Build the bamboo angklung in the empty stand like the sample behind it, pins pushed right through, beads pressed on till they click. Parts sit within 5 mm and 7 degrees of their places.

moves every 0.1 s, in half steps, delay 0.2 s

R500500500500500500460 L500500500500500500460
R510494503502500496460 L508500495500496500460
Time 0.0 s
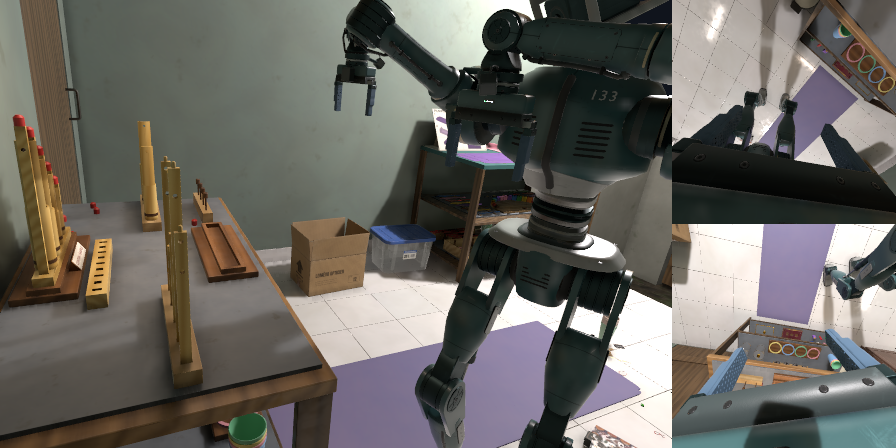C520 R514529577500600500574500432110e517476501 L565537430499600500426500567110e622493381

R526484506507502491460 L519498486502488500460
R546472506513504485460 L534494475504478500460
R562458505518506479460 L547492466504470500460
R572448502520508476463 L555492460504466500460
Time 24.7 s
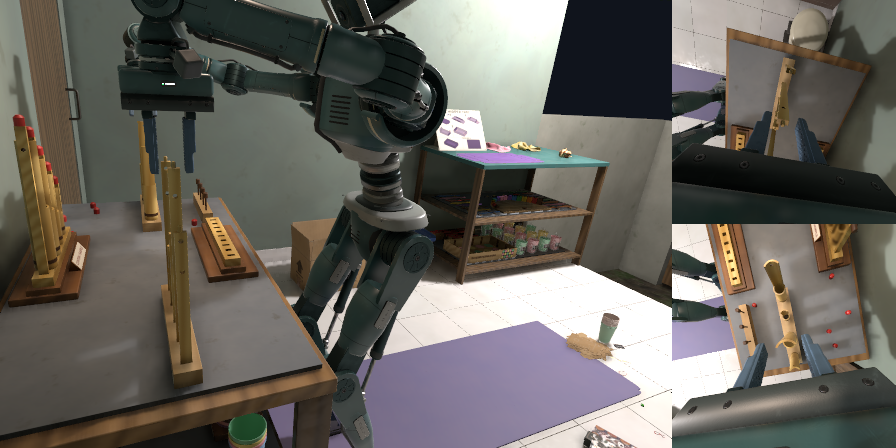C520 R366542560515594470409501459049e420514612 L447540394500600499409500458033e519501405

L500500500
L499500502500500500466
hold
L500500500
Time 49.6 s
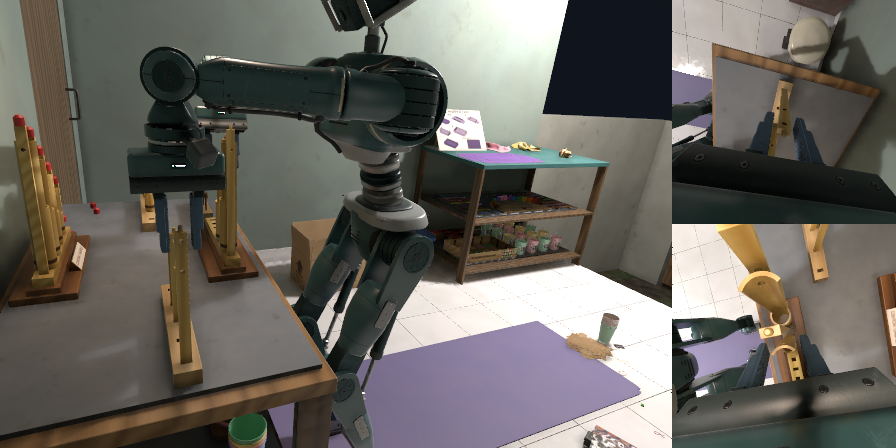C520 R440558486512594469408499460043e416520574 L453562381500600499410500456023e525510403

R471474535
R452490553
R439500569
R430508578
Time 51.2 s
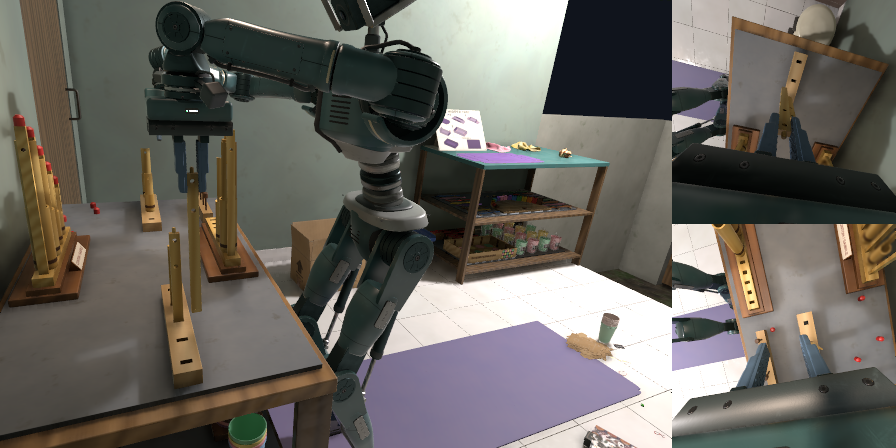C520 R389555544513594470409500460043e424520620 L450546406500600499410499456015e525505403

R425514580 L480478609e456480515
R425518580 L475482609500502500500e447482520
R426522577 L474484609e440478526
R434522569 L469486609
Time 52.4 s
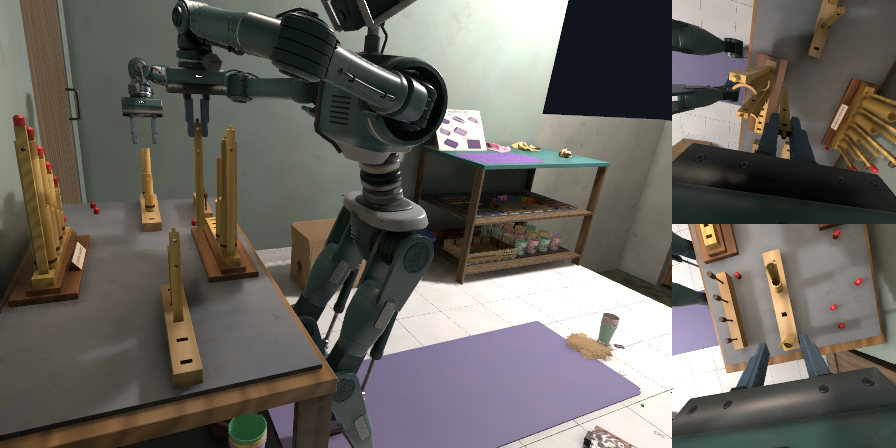C520 R359564577514595470409501460043e423520617 L430538475500600499410500457015e488494425

L520526583
L539534561
L542534538
L536528507
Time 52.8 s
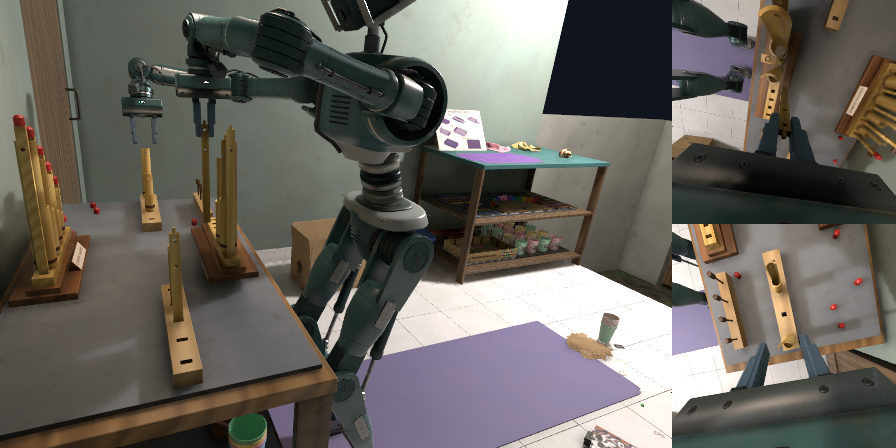C520 R359564577514595470409501460043e423520617 L430542495500600499409499457015e478494437

L524522486
L512512483
hold
hold
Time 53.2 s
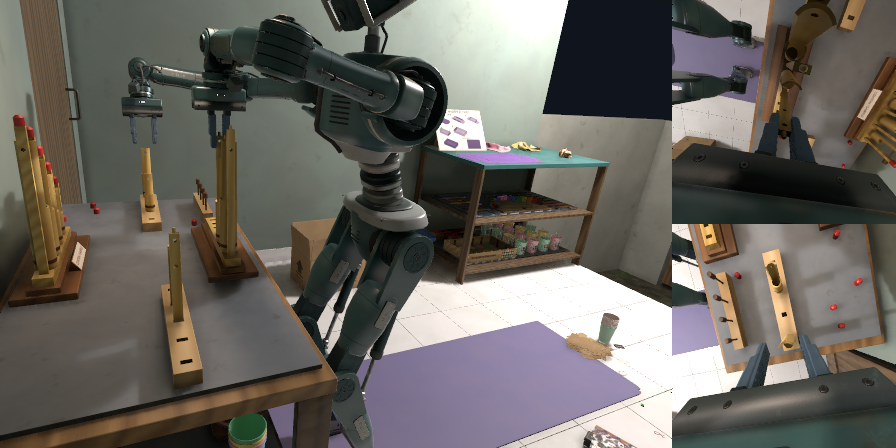C520 R359564577514595470409501460043e423520617 L436548496500600500410499457015e479496434

hold
L500500500
L501504498
L500508500
L500510500
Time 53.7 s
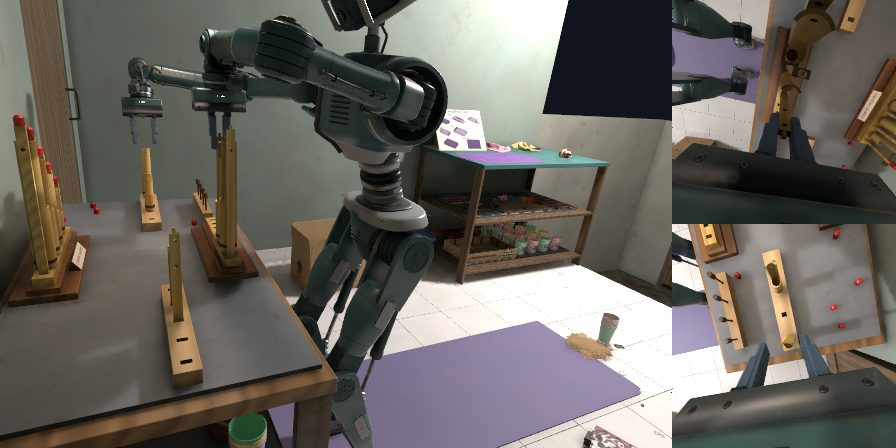C520 R359564577514595470409501460043e423520617 L436548495500600500410500457015e479496434

L500510500
L500510500
L500512500
L500512500
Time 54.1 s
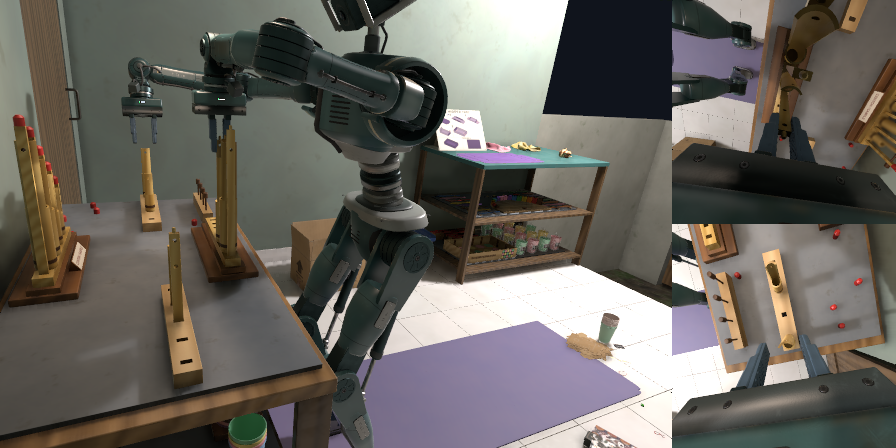C520 R359564577514595470409501460043e423520617 L436550495500600499409499457015e479497433

L500510500
L500510500
L500510500
L500510500500498500500
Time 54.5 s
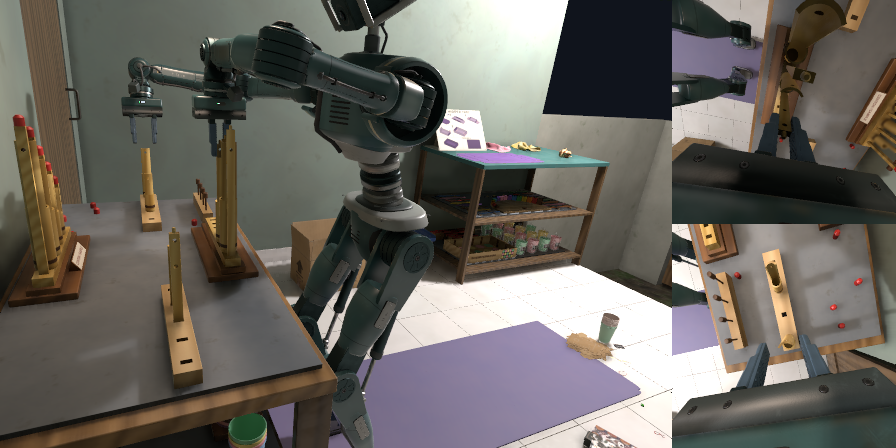C520 R359564577514595470409501460043e423520617 L436552495500600500409499457015e479498433

L500510500
L500510500
L500510500
L500510500
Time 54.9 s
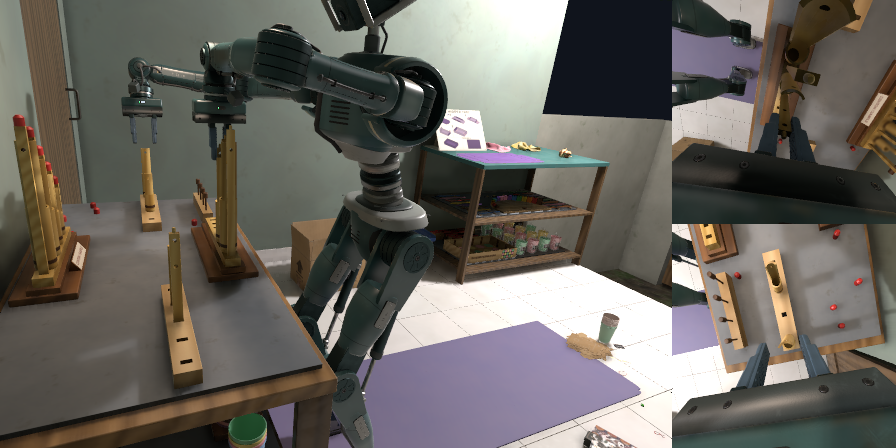C520 R359564577514595470409501460043e423520617 L436555495500600499410499457015e479499433

L500510500
L500510500
L501510498
hold
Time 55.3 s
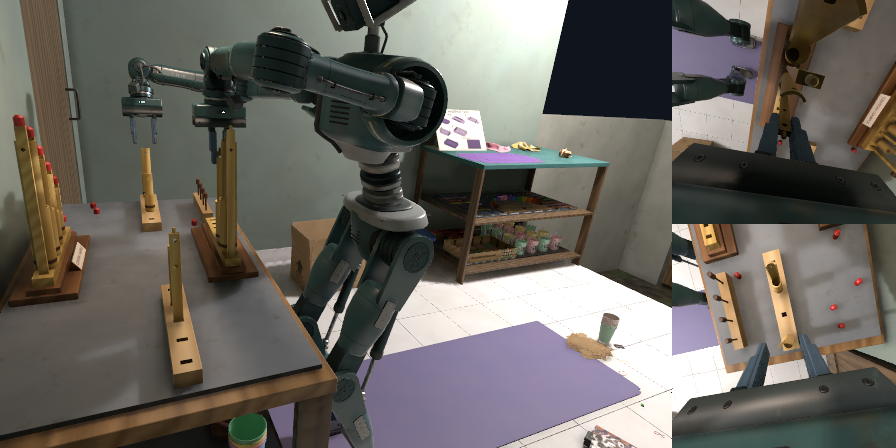C520 R359564577514595470409501460043e423520617 L436557495500600500410500457015e478500433

L500502500
hold
hold
R500522500501500498500 L500502500501500498516
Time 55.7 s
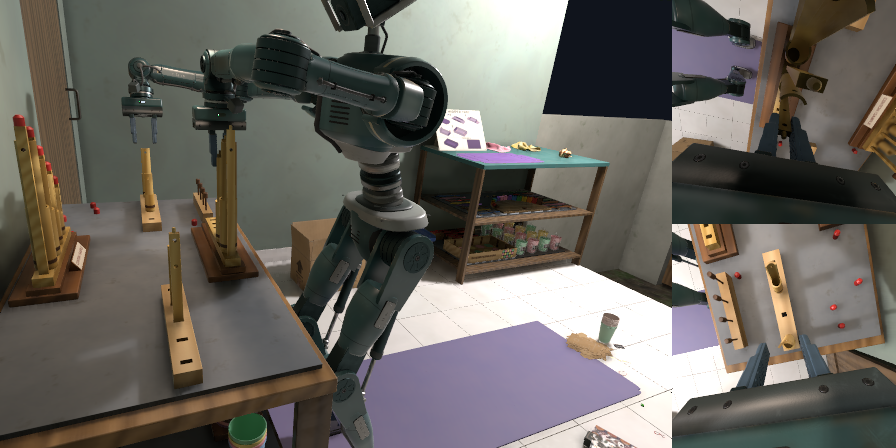C520 R359564577514595470409501460043e423520617 L436558495500600500410499457015e478501433

R500542500
R498550499 L500502500500500500500
R498540499
R501524498
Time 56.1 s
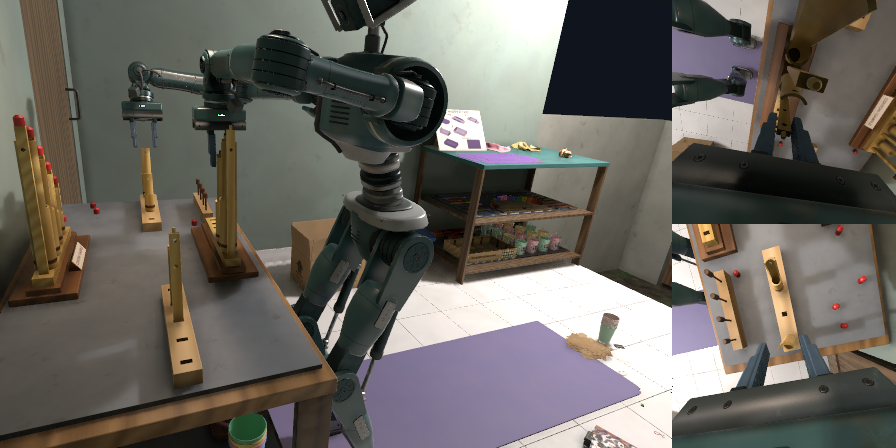C520 R359570577515595471409502459043e423523616 L436558495500600500410500457029e478501433

hold
hold
R499500502500500500460
R499500502500500500460
